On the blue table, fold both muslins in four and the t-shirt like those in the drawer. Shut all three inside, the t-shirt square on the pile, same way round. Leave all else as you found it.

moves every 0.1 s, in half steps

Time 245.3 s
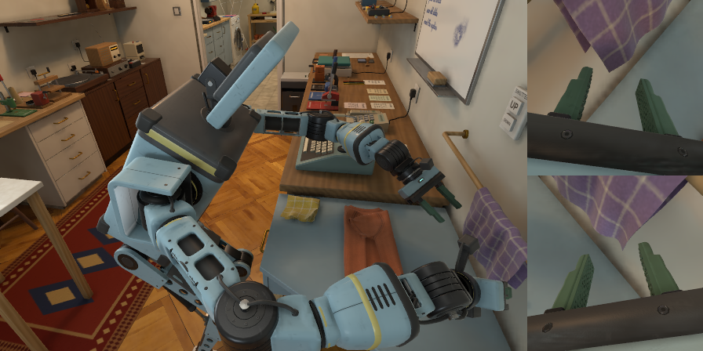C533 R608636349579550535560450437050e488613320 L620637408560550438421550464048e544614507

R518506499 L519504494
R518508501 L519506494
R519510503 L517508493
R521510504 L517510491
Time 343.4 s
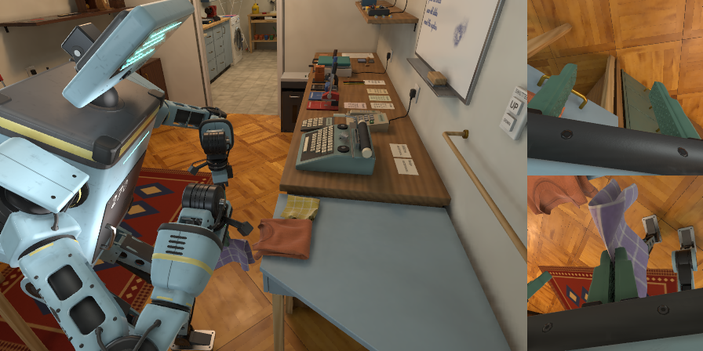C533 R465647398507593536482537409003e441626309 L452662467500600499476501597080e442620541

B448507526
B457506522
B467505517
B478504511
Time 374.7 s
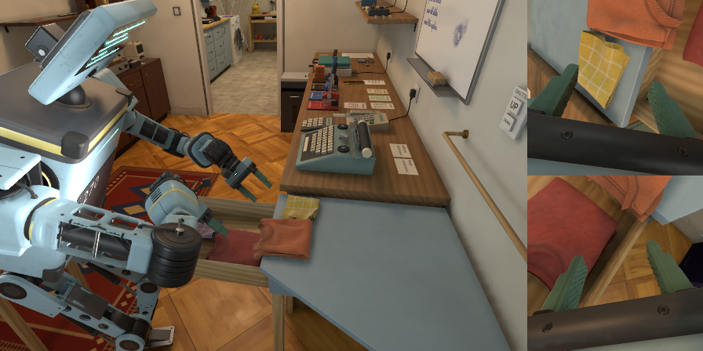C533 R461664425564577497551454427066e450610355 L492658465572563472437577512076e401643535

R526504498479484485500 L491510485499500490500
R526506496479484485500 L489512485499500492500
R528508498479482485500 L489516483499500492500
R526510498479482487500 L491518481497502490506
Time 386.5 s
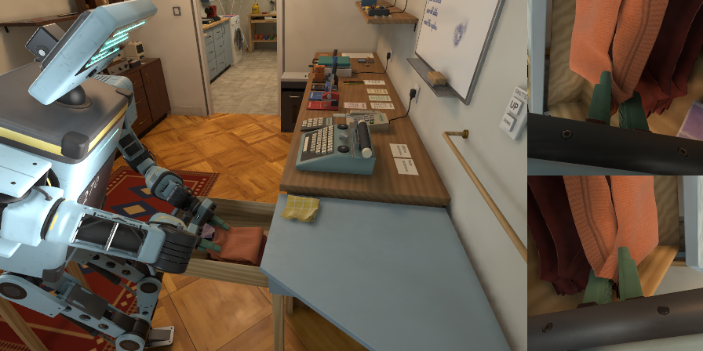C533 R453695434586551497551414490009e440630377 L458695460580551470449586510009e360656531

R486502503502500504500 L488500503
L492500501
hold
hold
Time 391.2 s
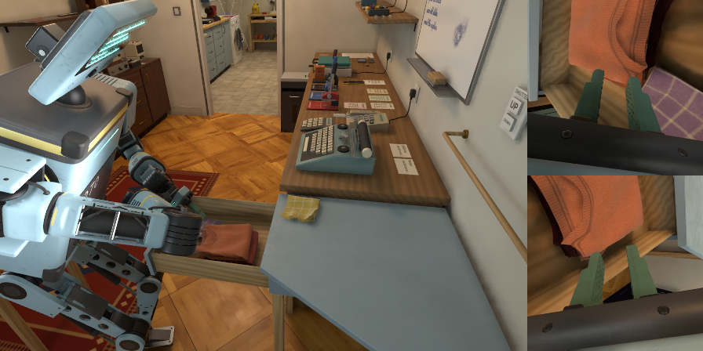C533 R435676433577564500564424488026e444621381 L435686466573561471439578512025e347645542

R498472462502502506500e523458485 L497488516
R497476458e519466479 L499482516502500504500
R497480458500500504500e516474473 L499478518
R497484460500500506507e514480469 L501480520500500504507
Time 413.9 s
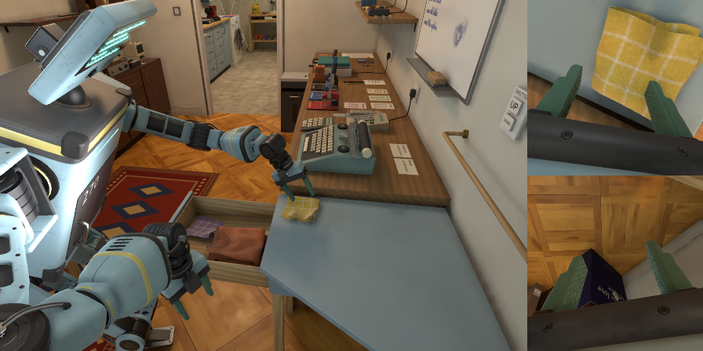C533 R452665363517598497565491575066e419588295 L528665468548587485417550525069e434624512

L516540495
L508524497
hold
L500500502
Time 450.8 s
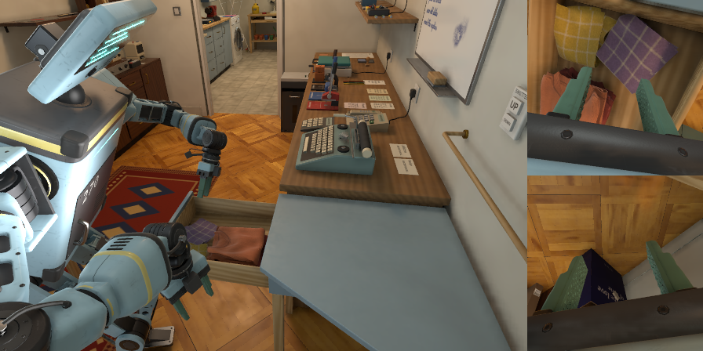C533 R452665363517598497565491575066e419588295 L434671483475587456512547587050e392618560

L500504496510478501500
L498506494512476501500
L498506494514474501500
L498508494514474501500
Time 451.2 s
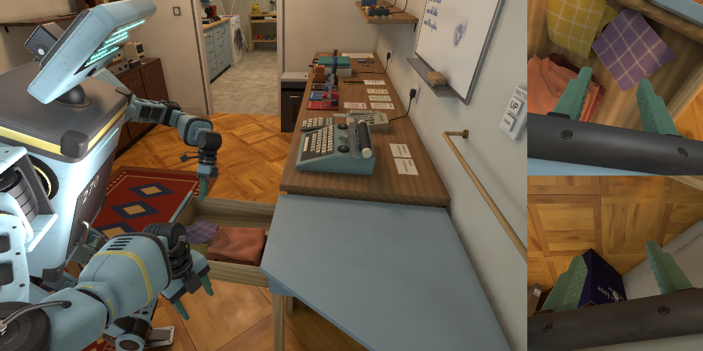C533 R452665363517598497565491575066e419588295 L434673482483590461494539592050e391618560

L500508494514474501500
L498510494514474501500
L498512494514474501500e508506497
L499514492514474501500e512508493
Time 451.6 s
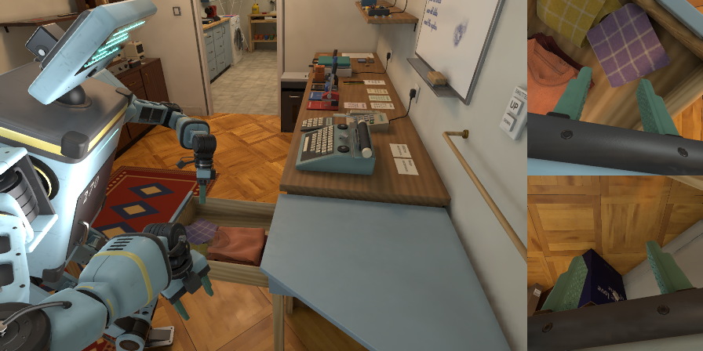C533 R452665363517598497565491575066e419588295 L434675480490594468475529592050e392619559

L499514492514476501500
L499516492514476501500
L498518494514474501500
L496520494514474501500
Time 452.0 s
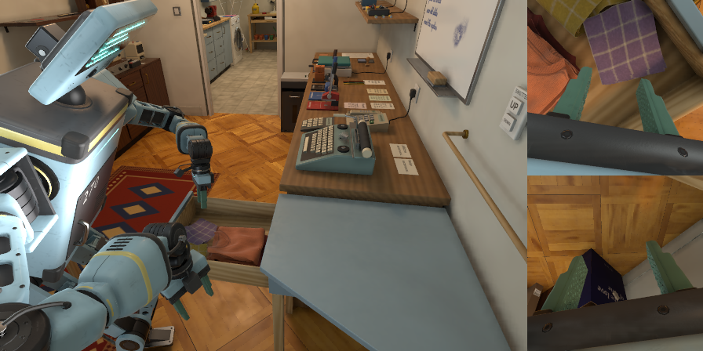C533 R452665363517598497565491575066e419588295 L433679479495597477457519588050e394623557

L497520492514474501500
L497522492514474501500
L496524494516474501500
L497526492516474501500
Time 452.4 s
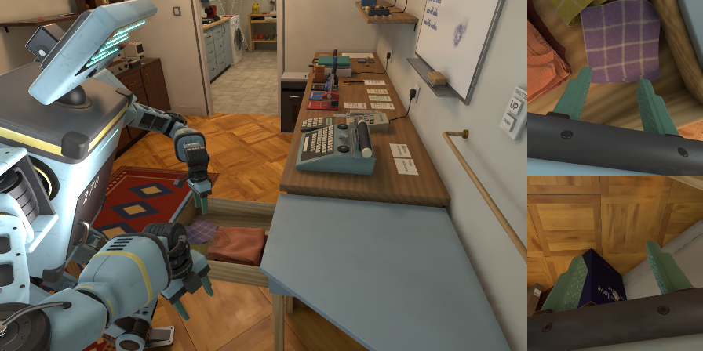C533 R452665363517598497565491575066e419588295 L432684477498599487440509579050e396628552

L499526492514474501500
L499534492512478501500
L497548490510480499500
L495564490510482499500
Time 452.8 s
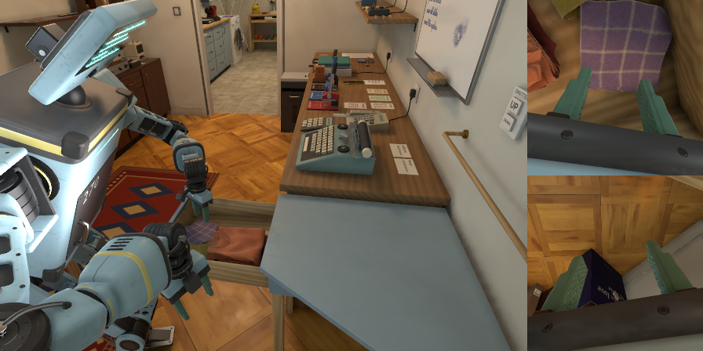C533 R452665363517598497565491575066e419588295 L432693475499600496427503568050e397634547

L497572492508484499500
L496562494506488498500
L496546494504492500500
L500524496
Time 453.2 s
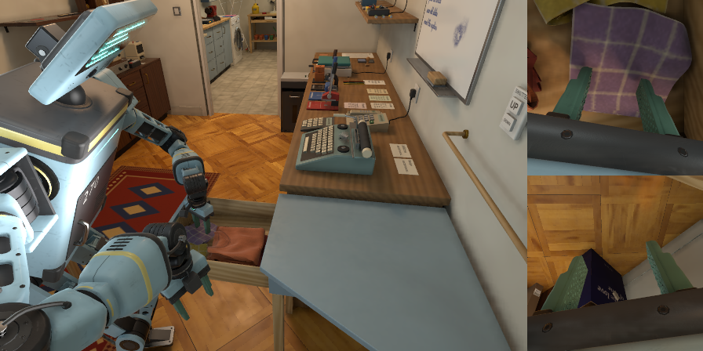C533 R452665363517598497565491575066e419588295 L431706474499600500421499562050e396641542

L500508500
hold
L500500500
hold
L500504500
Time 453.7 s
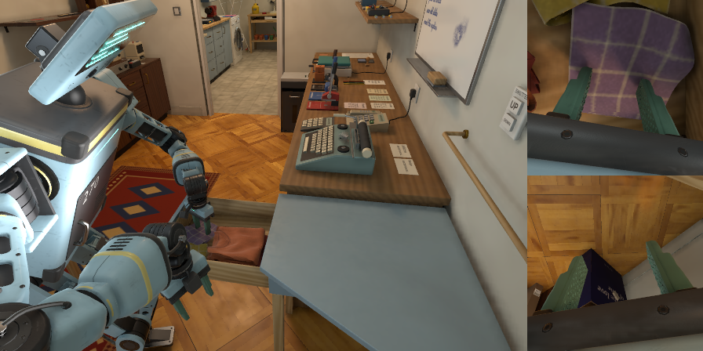C533 R452665363517598497565491575066e419588295 L431706474500600500421500562050e396641541

L500508500
L500508500
L500508500
hold
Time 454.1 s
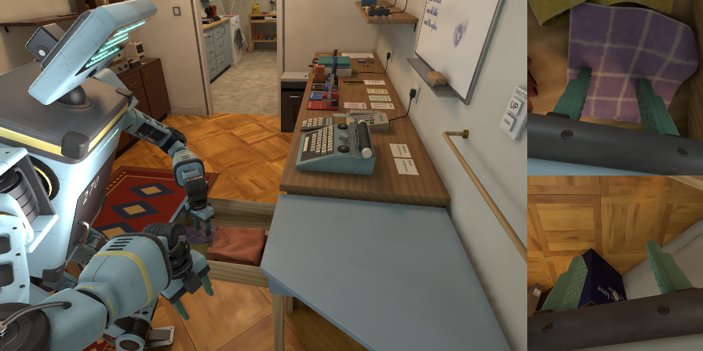C533 R452665363517598497565491575066e419588295 L431708474499600500421500562050e396641541

hold
hold
hold
L500502500
hold
L500502500
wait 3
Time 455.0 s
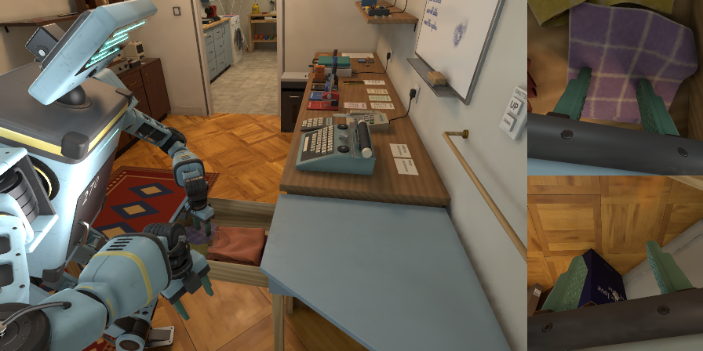C533 R452665363517598497565491575066e419588295 L431708474499600500421500562050e396641541

L502502504500496498500
L505502508500492498500
L509502515500486500500
L511502519500482500500
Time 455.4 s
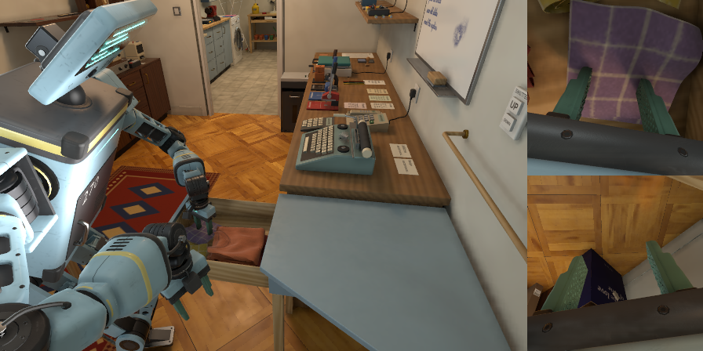C533 R452665363517598497565491575066e419588295 L433708476500600500417500555050e395641541

L511502521500482500500
L511502523500480500500
L511502523500480500500
L509502523500480500500
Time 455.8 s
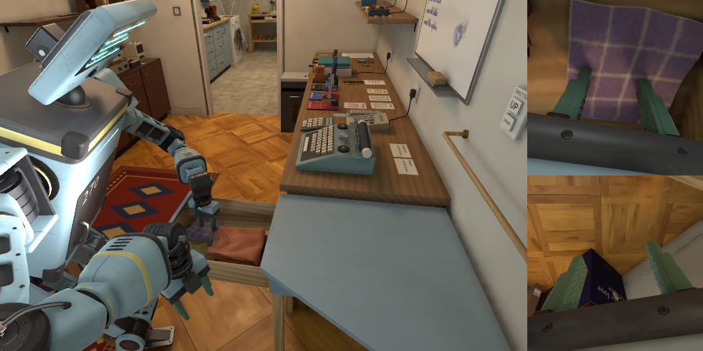C533 R452665363517598497565491575066e419588295 L435708480500600499409500542050e393640543

L508502525500478500500
L506502524500478500500
L504502524502480500500
L505502522502482500500
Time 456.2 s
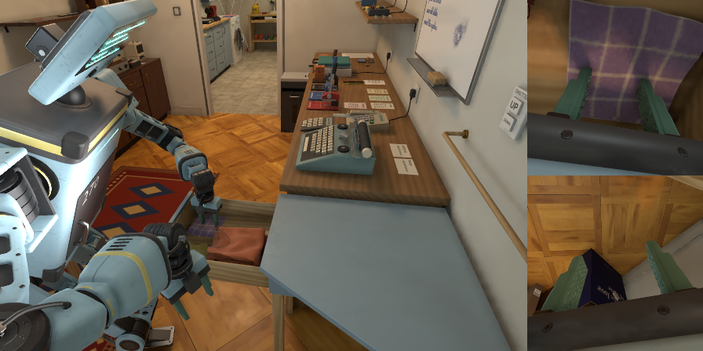C533 R452665363517598497565491575066e419588295 L436708485500600500404500527050e391639546

L503502518500486500500
L501502512500490500500
L502502506500494500500
hold
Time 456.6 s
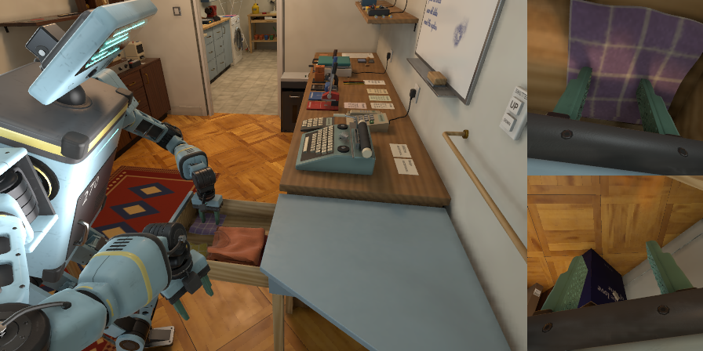C533 R452665363517598497565491575066e419588295 L437708488499600500402500521050e390638547

hold
L500484502
L500464500
L500446498
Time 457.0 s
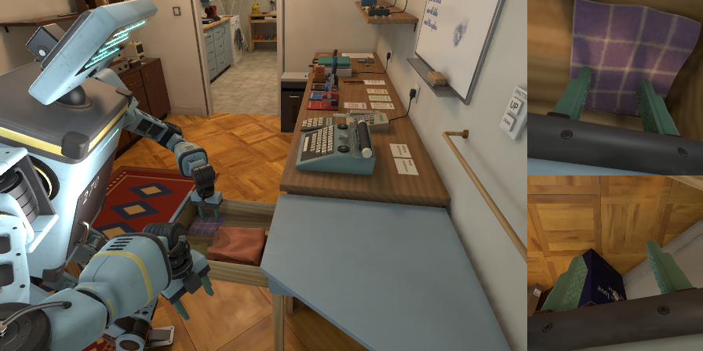C533 R452665363517598497565491575066e419588295 L437703488500600500402500521050e390637548

L500440496
L499450488500498500500
L498464476500496502500
L497474452502496502500
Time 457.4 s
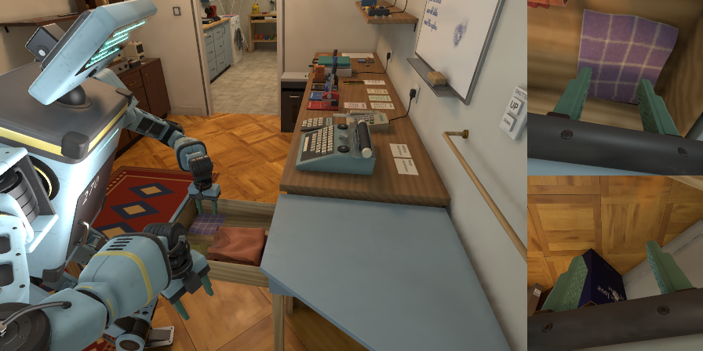C533 R452665363517598497565491575066e419588295 L436693484499600500402499519050e393636548

L496478430502496502492
L493482413500496502500
L492486407500494504500
L493492411502494504500
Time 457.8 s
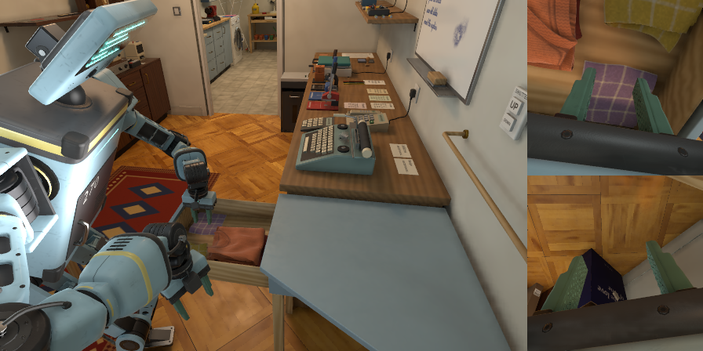C533 R452665363517598496565491575066e419588295 L435689464497600500401497515042e401644535

L495500420502496504500
L498514432500496504500
L501528444500494504494
L503532456
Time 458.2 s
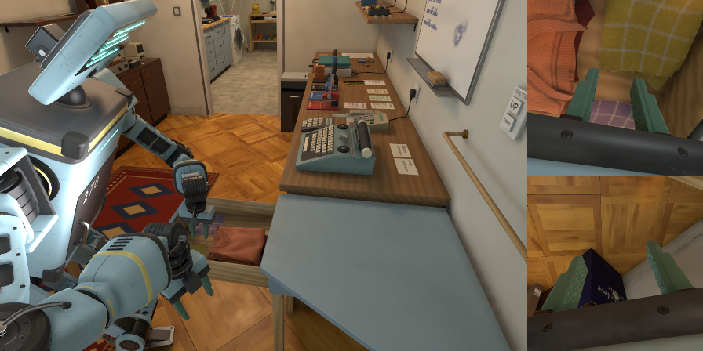C533 R452665363517598496565491575066e419588295 L434693450494600501401494511036e406649520

L504526468500498502500
L501516484
hold
hold
hold
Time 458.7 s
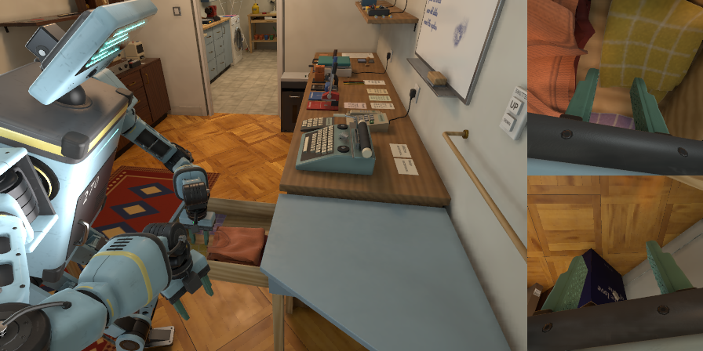C533 R452665363517598497565491575066e419588295 L435696447493600501401493511036e406651516

hold
L500506500
L500514500
L500524500
L500530500500500498500
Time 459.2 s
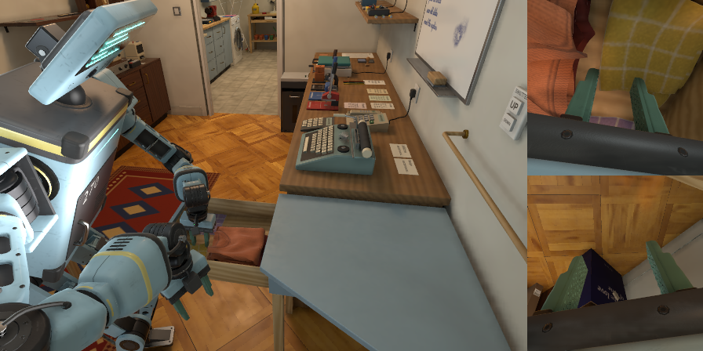C533 R452665363517598497565491575066e419588295 L435699447493600501401493511036e406651516

L500532500
L500532500498500498506
L500524498
L500516500
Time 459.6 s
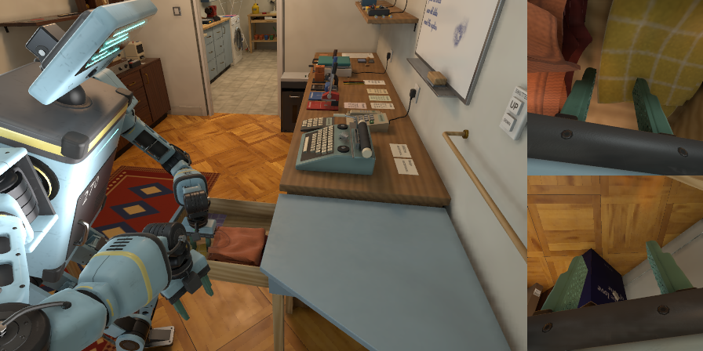C533 R452665363517598497565491575066e419588295 L435705447495600500401495511041e404652516

L498516500
hold
L500510502
hold
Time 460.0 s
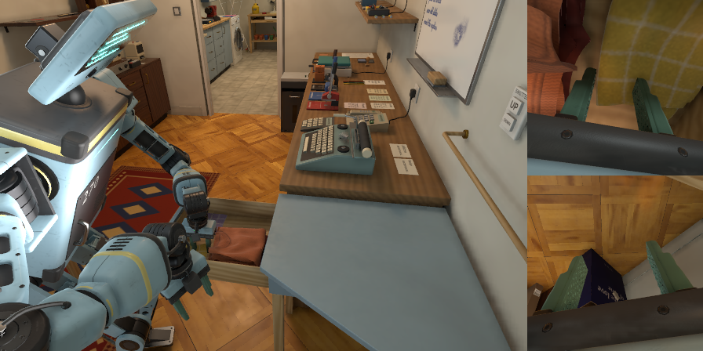C533 R452665363517598497565491575066e419588295 L435706447496600500401496511041e404652516

hold
hold
hold
hold
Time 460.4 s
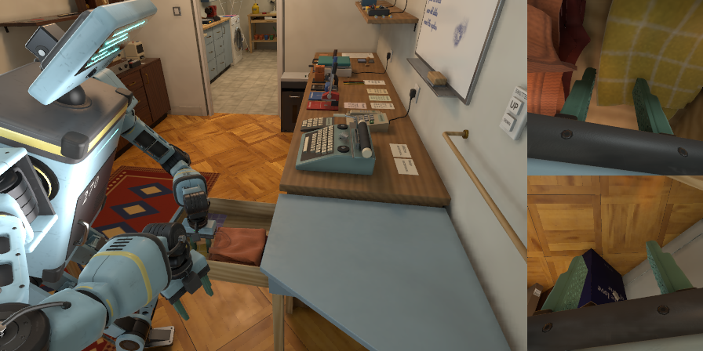C533 R452665363517598497565491575066e419588295 L435706447496600499401496511041e404652516

hold
hold
L498500502502502500500
L498490502500504498500
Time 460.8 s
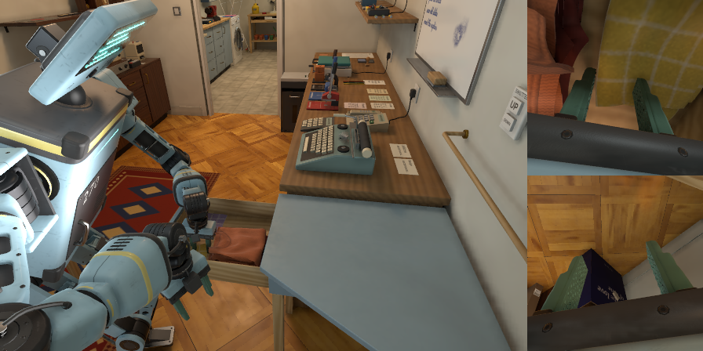C533 R452665363517598497565491575066e419588295 L435706447496600500401496512042e403652516

L500482506500508494500
L501482510500512494500
L503488514500510496500
L507496514500504498500
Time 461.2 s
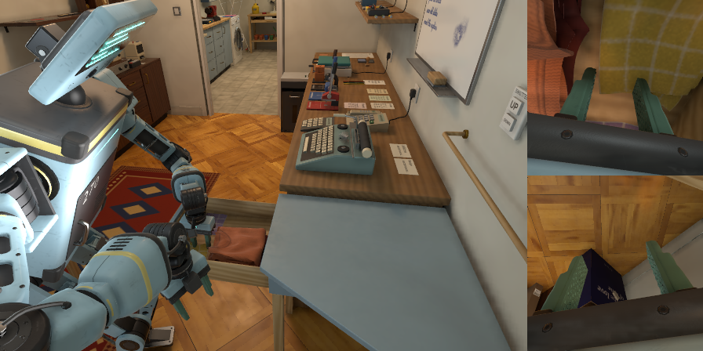C533 R452665363517598497565491575066e419588295 L435703450500600500402499519042e404651519

L513500509
L518500501
L516500497
L514500497
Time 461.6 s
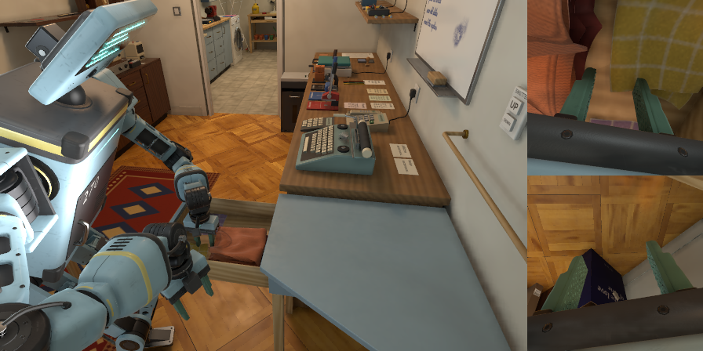C533 R452665363517598497565491575066e419588295 L438703450500600500402499519041e405650519

hold
hold
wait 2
L494500496
L489500491500496500500
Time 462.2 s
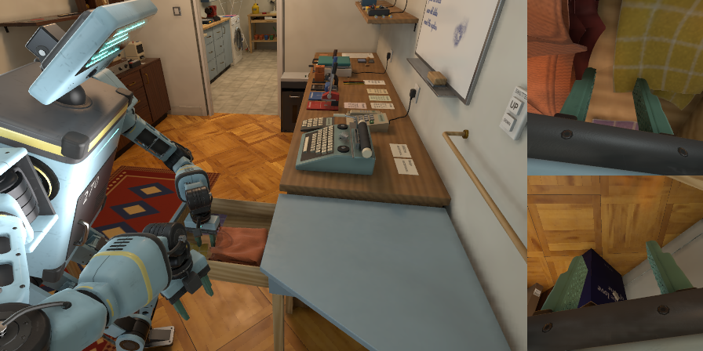C533 R452665363517598497565491575066e419588295 L439703449500600500402500519042e406650519

L483498487500492502500
L481498487500492504500
L485500489500492504500
L492504494500492504500
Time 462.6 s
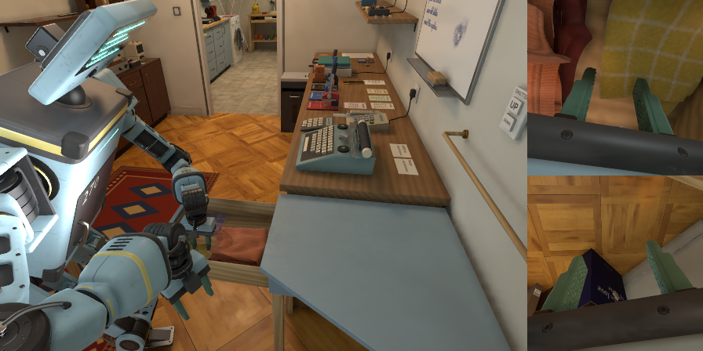C533 R452665363517598497565491575066e419588295 L435703447498600500401498513042e404652517

L496510498502496504500
L498518500
L500518500500500502500
L500514500
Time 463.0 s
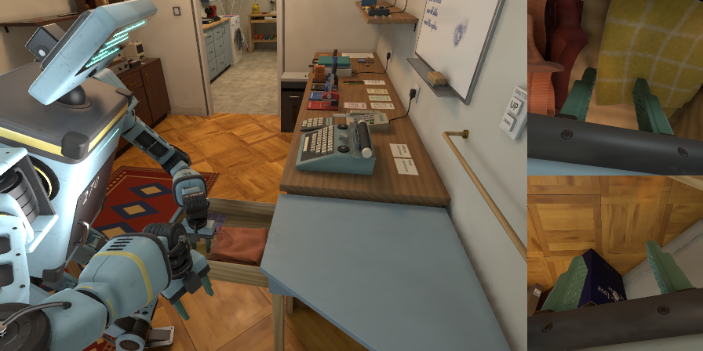C533 R452665363517598497565491575066e419588295 L435706447495600501401495511042e404653516

L500508500
hold
hold
L500504500500500502500
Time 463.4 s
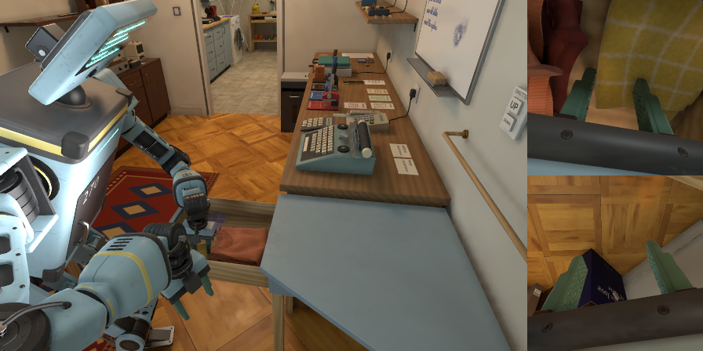C533 R452665363517598497565491575066e419588295 L435707447495600500401495511042e403653516

L500508500
L500510500500500502500
L500510500
hold
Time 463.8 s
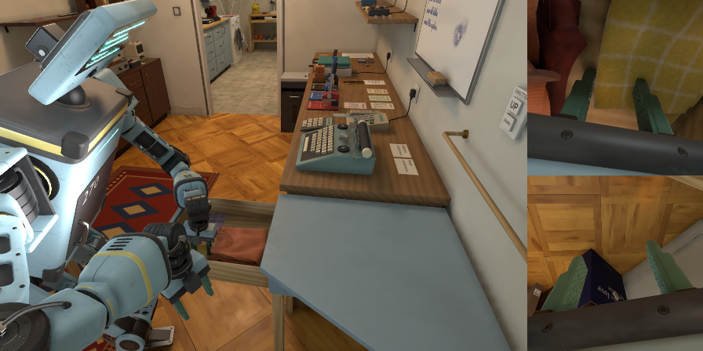C533 R452665363517598497565491575066e419588295 L435708447494600500401494511041e403653515

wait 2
L500504500
L502504500500500502495
L504504500502500504500
L506504498502500504490
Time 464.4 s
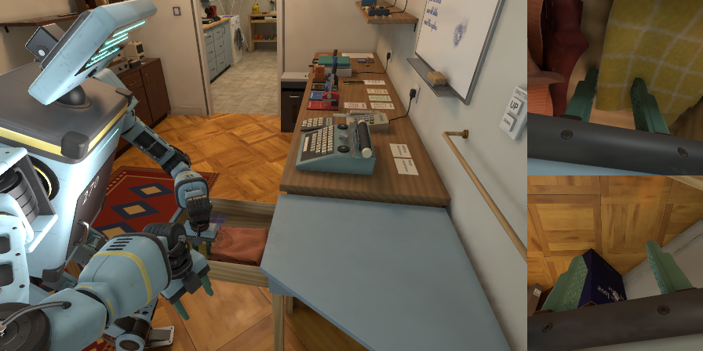C533 R452665363517598497565491575066e419588295 L435708447492600501401492511031e404653515

L506504500500500504500
L504502500500500504495
L506504500502500504500
L506504500502500504495
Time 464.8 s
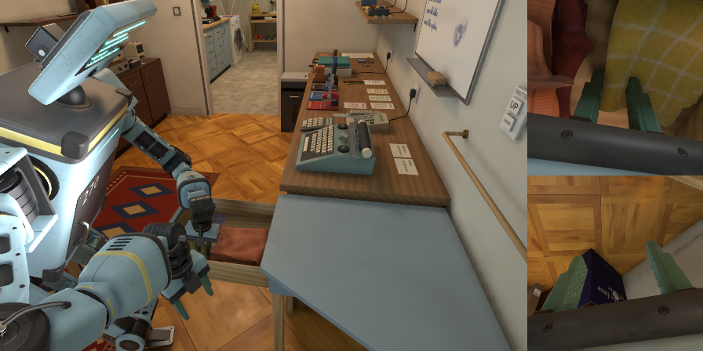C533 R452665363517598497565491575066e419588295 L436708446489599501401489511021e405653513

L508504500500500504500
L506504500500500504495
L508504500500500504500
L506504500500500504495
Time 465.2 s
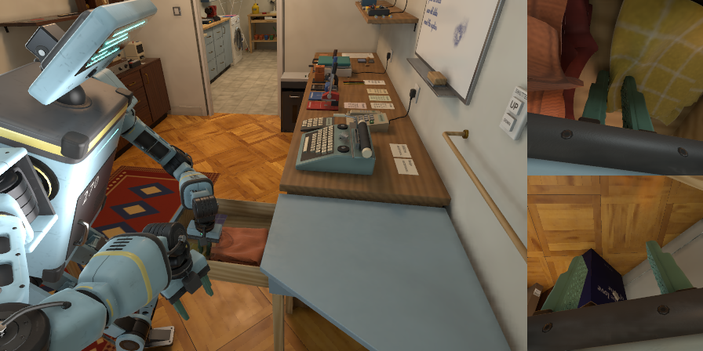C533 R452665363517598497565491575066e419588295 L438708446486599501402486511011e406652512

L508504500502500504500
L508504500502500504497
L508506500
L506506500500500502495
